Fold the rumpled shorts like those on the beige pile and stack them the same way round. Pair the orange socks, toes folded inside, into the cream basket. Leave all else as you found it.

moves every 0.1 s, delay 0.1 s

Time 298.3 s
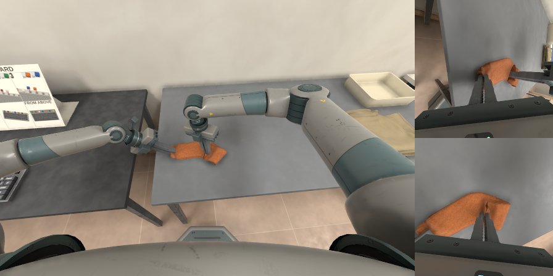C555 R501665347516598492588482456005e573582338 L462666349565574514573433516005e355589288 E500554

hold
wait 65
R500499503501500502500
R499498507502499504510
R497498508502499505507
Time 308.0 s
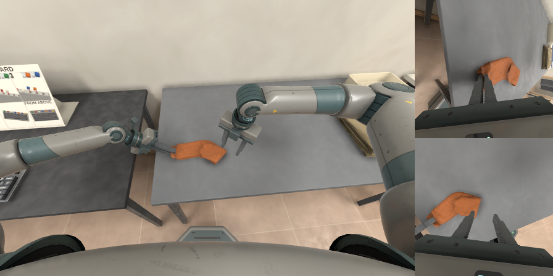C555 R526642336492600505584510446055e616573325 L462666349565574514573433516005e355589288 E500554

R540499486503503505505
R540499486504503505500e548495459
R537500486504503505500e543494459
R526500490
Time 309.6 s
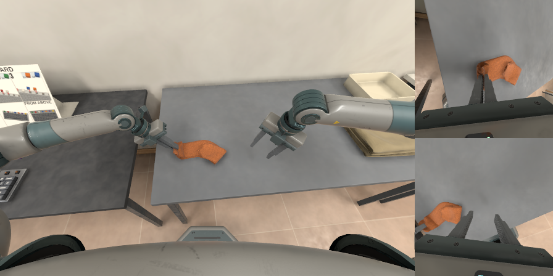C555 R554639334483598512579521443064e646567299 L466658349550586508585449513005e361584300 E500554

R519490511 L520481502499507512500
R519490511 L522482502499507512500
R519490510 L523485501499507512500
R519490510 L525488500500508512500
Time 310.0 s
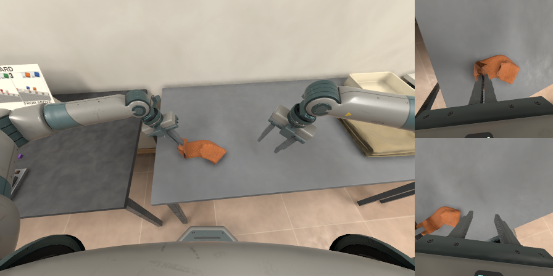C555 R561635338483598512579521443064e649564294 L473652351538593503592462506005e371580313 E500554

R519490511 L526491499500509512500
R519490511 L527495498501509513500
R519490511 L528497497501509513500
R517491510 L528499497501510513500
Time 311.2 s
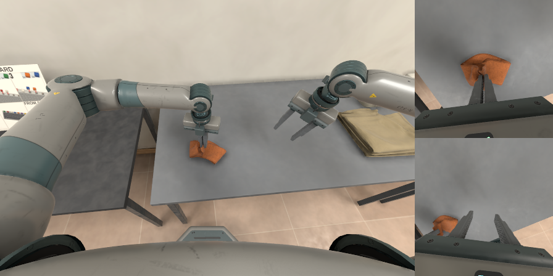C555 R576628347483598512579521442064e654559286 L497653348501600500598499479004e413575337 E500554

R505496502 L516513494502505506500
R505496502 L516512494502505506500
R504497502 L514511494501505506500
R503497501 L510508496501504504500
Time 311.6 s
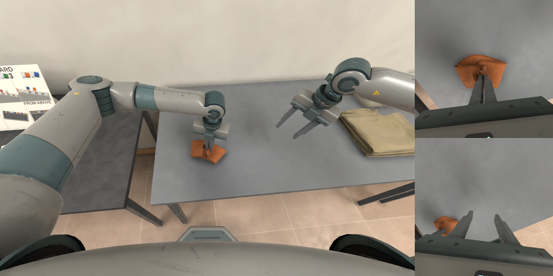C555 R578627349483598512579521442064e655559286 L503658346494600502596506474004e423576339 E500554

R501498500
hold
hold
hold
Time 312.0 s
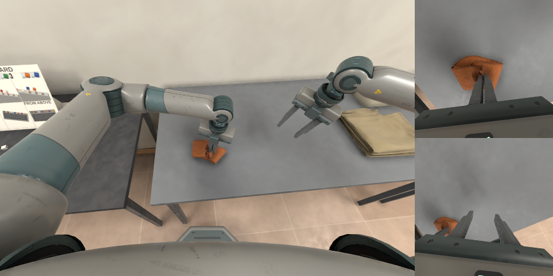C555 R579627349483598512579521443064e655559285 L506660346490599503595510470004e428577340 E500554

hold
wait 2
R498499499e499496503 L498499499
R497499499e499496503
Re499499502
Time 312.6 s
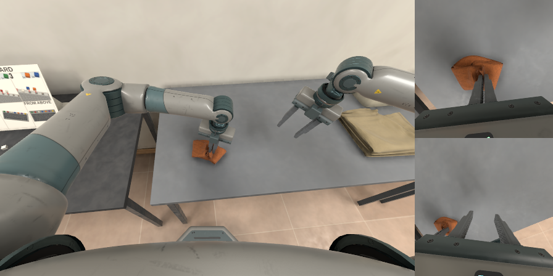C555 R579627349483598512579521442064e655558285 L506660346491600503595510470004e428577340 E500554

hold
hold
hold
L499499499
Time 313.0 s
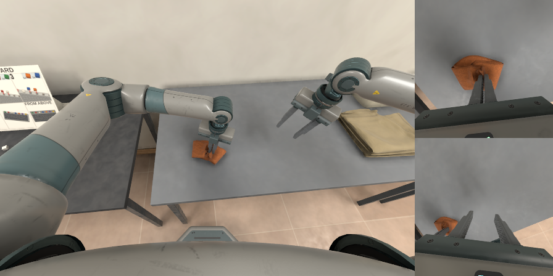C555 R579628349483598512579521442064e655559286 L505661346491600503595510470004e428578340 E500554

L500499499
L503499499500501501500
L506500499500502501500
L507500499501503501500
L507500499500502500510
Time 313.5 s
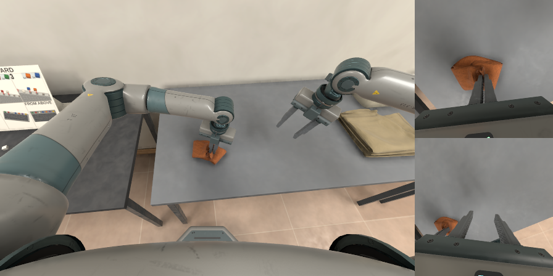C555 R579627349483598512579521442064e655559286 L507661346490599503595510469004e430578340 E500554

L506499498500501498508
L506498497499500497520
L505498497
L507498497499501497500
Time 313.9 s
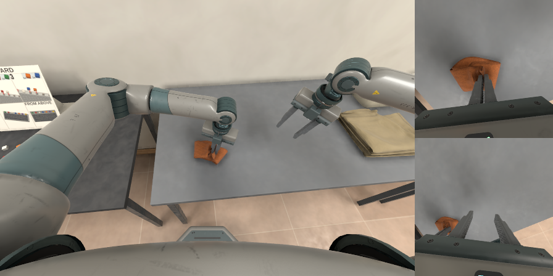C555 R579628349483598512579521442064e654559286 L509661345491600503594509468004e431578340 E500554

L510498496
L512498495499501497500
L513499494
L513499494499501497500
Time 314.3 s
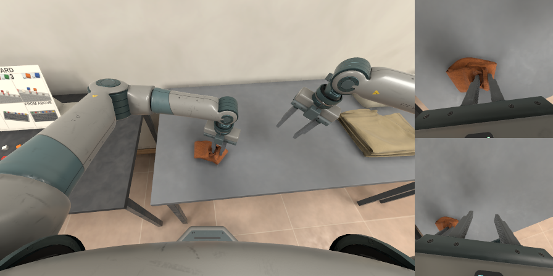C555 R579627349483598512579521443064e655559286 L512661344494600502594506467024e432579340 E500554

L514499494499501497500
L514499494499501497500
L514499494500500497500
L511497494500501498500
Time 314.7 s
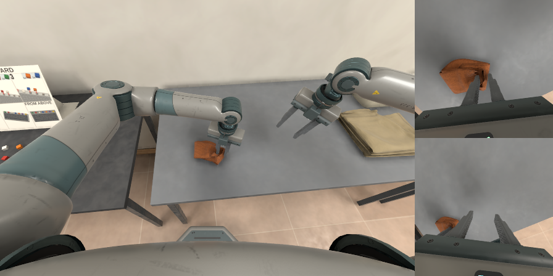C555 R579627349483598512579521442064e655559286 L517661343497600501594503466024e435580339 E500554

L507493496500503499500
L503490497501505501504
L501488499501506502500
L498490499501506503513
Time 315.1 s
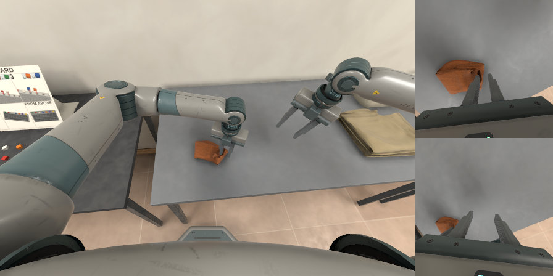C555 R579628349483598512579521442064e654559286 L520659341498600501593502463026e437580340 E500554

L493493501502506504500
L488496501502507504511
L485498502502507504500e498491503
L484499502502507504510
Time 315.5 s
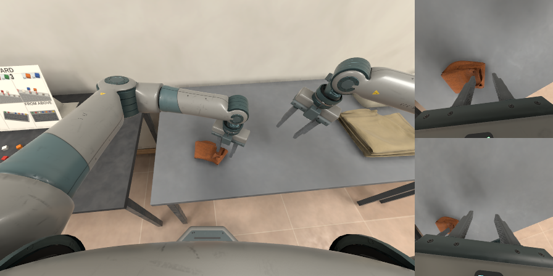C555 R579628349483598512579521442064e654559286 L519656342494600503590506456050e438577340 E500554

L484499502502506504500
L487499501502505504500
hold
L496499500
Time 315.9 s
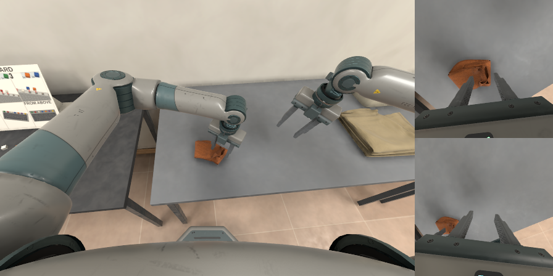C555 R579627349483598512579521442064e655558286 L514656342490599506586511450060e437574341 E500554

hold
hold
hold
L500504499500501500500
L500509498500502499500
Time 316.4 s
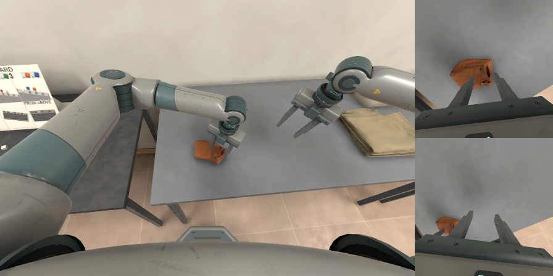C555 R579627349483598512579521442064e654558286 L513656343489599506585513449060e437573341 E500554

L501513497
L501513497500502499500
L501513497500502500500
L501512498500502500500
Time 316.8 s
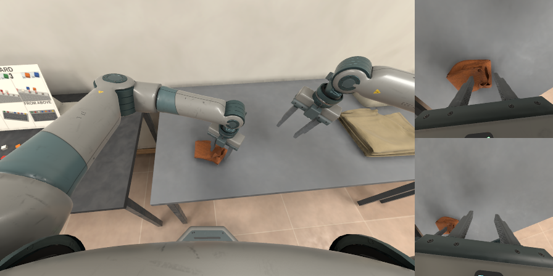C555 R579627349483598512579521442064e655558286 L514660342490599506584512447060e437576341 E500554

L501509498
hold
hold
hold
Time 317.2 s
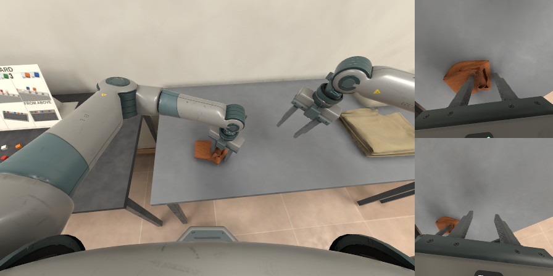C555 R579627349483598512579521442064e654558286 L514663342490599506583512446060e438578340 E500554

hold
L499500499
L499501499
L499502499
L499503499
L499503499
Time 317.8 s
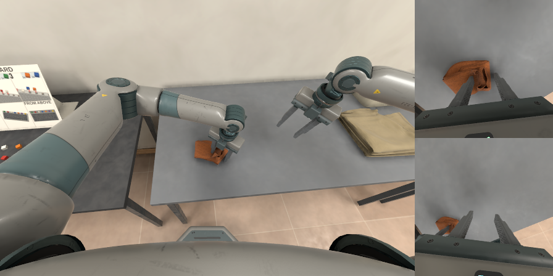C555 R579627349483598512579521442064e654558286 L514664342490599506583512446060e438579340 E500554

L499504499
L499504499
L499504499
L499503499
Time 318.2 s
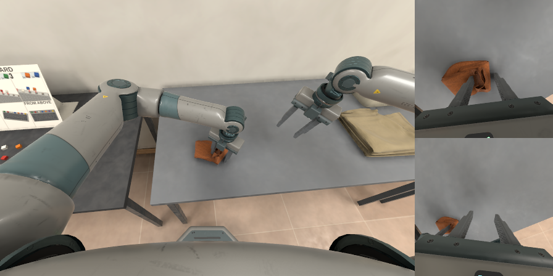C555 R579627349483598512579521442064e654558286 L514665342490599506583512446060e438580340 E500554

L499503499
L498504499
L498505499
hold
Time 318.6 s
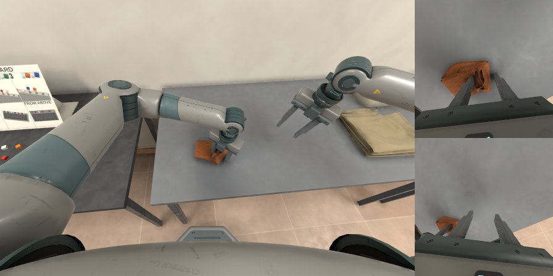C555 R579627349483598512579521442064e654558286 L514666342490599507583512446060e438580340 E500554

L499499499
hold
hold
hold
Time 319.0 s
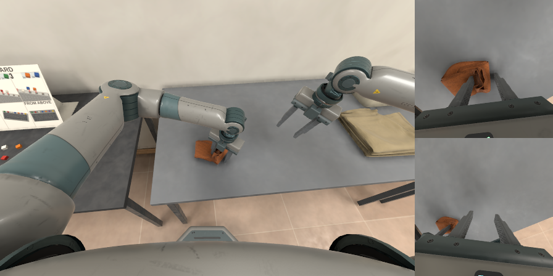C555 R579627349483598512579521442064e654558286 L514666342489599507583513446060e438580340 E500554

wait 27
L498501499501500501497
L497502500502500502492
L496502501502500503500
L495501501502500503486
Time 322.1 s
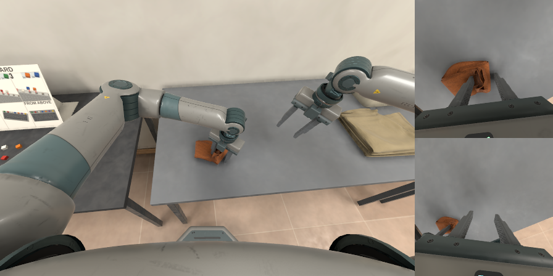C555 R579627349483598512579521442064e655558286 L514666342488599508583514446060e439580340 E500554

L495501502502500502500
L494501502502500502479
L494501502502500503500
L494501502502500504493
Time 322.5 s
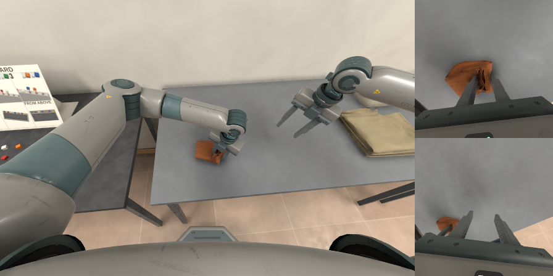C555 R579627349483598512579521442064e654558286 L513666343485598510582518446039e440579340 E500554

L494501502503500504500
L494501502503500504494
L493501503503500505500
L494501502503499505494
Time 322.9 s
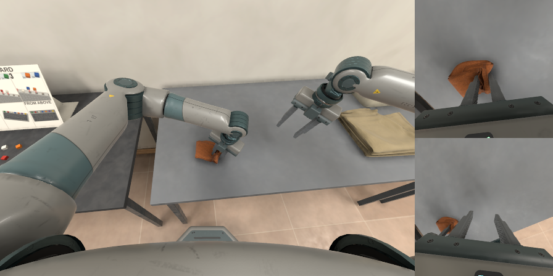C555 R579627349483598512579521443064e654558286 L511666344480597514581524447026e442579340 E500554

L494501502502499504500
L495501502502500503490
L494500502501500502490
L494500502501500501493
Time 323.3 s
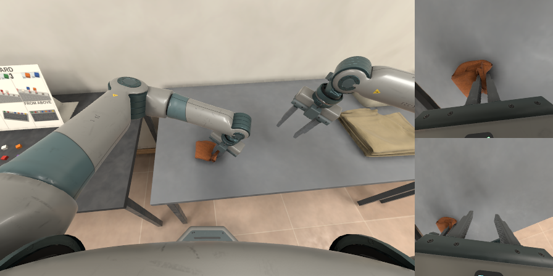C555 R579627349483598512579521442064e654558286 L510666345475595517580530448014e445578340 E500554

L495501501500500500493
L496501500500500499495
L498501499500500499495
L498501499500500500495
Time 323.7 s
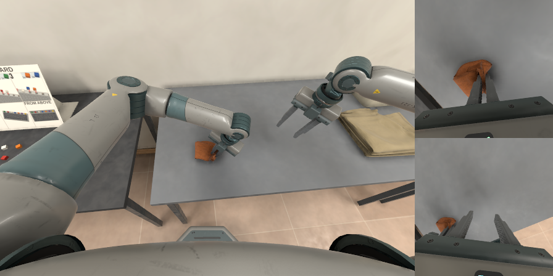C555 R579627349483598512579521442064e654558286 L509666346475595517580531448010e444578340 E500554

hold
hold
L497496500
L496491501
